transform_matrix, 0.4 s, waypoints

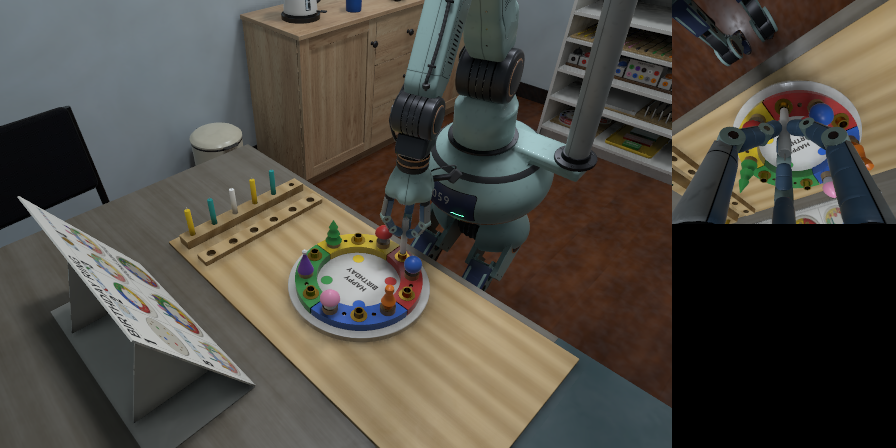R 312 70 121, 0 0 -100, 87 49 0, 8, tips 0 -11 146, 11 6 146, -11 6 146. Base. Camera 934 518 744, -54 -56 -63, -72 69 0
matrix: -0.489 0.872 -0.003 0.312 0.872 0.489 -0.002 0.070 0.000 -0.004 -1.000 0.121; gripper: 0.008; thumb: 0.000 -0.011 0.146; index: 0.011 0.006 0.146; middle: -0.011 0.006 0.146
base: 0.000 0.000 0.000

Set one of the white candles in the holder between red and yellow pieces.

matrix: -0.490 0.872 -0.003 0.312 0.872 0.490 -0.002 0.070 -0.001 -0.003 -1.000 0.111; gripper: 0.000; thumb: 0.000 -0.004 0.142; index: 0.002 0.001 0.140; middle: -0.001 0.000 0.140
